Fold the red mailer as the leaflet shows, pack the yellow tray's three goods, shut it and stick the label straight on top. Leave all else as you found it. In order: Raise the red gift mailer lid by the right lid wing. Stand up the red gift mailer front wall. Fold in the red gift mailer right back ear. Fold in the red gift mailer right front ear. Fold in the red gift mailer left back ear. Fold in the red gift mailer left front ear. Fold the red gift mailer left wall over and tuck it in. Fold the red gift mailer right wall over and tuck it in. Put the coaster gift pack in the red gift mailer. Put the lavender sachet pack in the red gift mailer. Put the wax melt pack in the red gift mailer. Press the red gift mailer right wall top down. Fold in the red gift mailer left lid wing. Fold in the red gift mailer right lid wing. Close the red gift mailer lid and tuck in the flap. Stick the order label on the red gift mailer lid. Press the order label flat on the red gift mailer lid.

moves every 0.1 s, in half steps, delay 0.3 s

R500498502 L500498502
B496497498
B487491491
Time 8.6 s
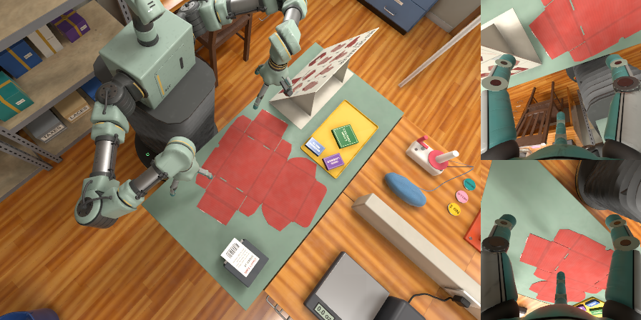C572 R479734306500600500555500584142t500418647i571541647m429541647e423696271 L549708381500600500445500416142t500582647i571459647m429459647e561666448

B474483483
B462475475
B453469470
R488496500 L486494500 B449466466
B449466466
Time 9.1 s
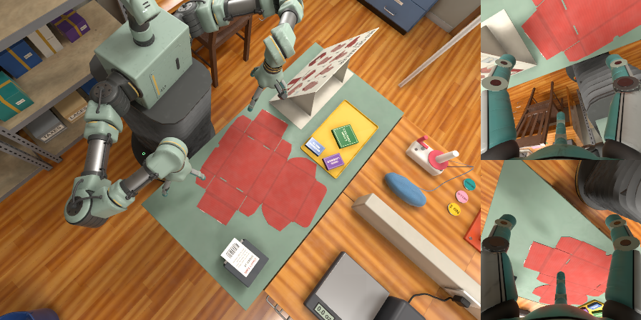C572 R465734305499600500558501581142t500418647i571541647m429541647e406696271 L539708377499600500442500418142t500582647i571459647m429459647e551666443

B453469469
B461474475
B473482482
B487491491
hold
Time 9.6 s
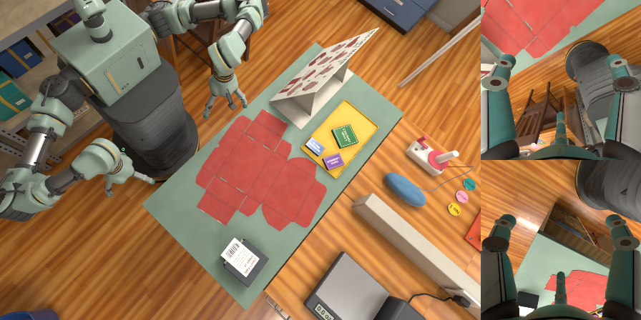C572 R423734303500600500567500575142t500418647i571541647m429541647e363696276 L503708367500600500434501425142t500582647i571459647m429459647e526666432

hold
hold
hold
hold
hold
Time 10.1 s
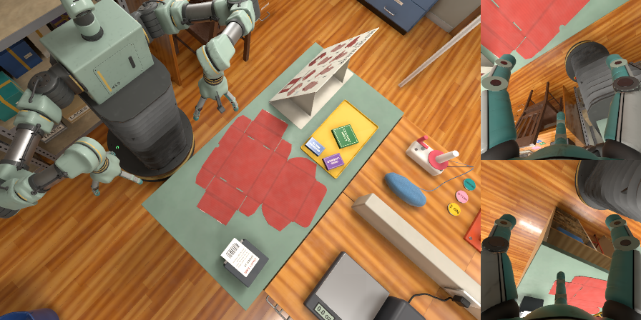C572 R419734303499600500568500574142t500418647i571541647m429541647e357696277 L501709366499600500433500426142t500582647i571459647m429459647e522666430

hold
hold
hold
hold
hold
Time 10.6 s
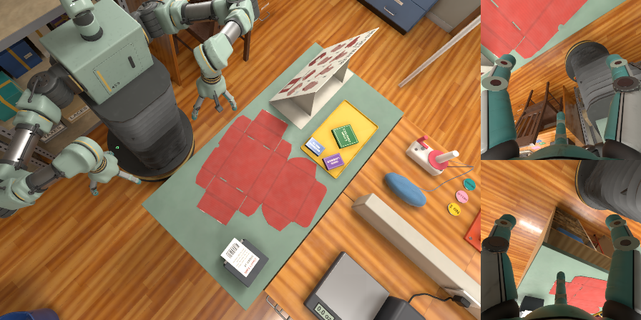C572 R418734303500600500568500574142t500418647i571541647m429541647e356696278 L499708366500600500432500426142t500582647i571459647m429459647e522666430

R531492498499504494500t500502500i498499500m502499500 L512500502494476501500t500497500i498501500m502501500
R564488493496508487500t500511500i491495500m509495500 L526504502490452503500t500489500i490506500m510506500
R593486489495512481500t500512500i490494500m510494500 L540508502485432504500t500488500i490506500m510506500
R600486490495514481500t500510499i491495499m509495499 L544508502485426506500t500490500i491505500m509505500
R600484490495514479500t500507499i491495499m509495499 L544508502483424506500t500493500i491505500m509505500
